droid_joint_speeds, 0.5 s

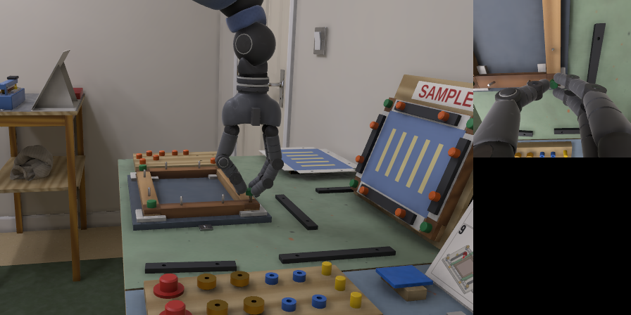R joints 109 21 -121 77 -71 22 138, 918 -152 69, 0 0 -100, 99 12 0, 5, tips 0 -15 177, 15 12 178, -15 12 178. Torso joints 625. Base. Camera 868 -1082 339, 3 97 -23, 100 -2 3

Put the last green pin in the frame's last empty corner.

[-0.01, 0.00, 0.00, 0.00, 0.00, 0.00, 0.00, 1.00, 0.000, 0.000, 0.000, 0.000, 0.000, 0.000, 0.000, 0.002, 0.000, 0.000, 0.000, 0.000, 0.000]
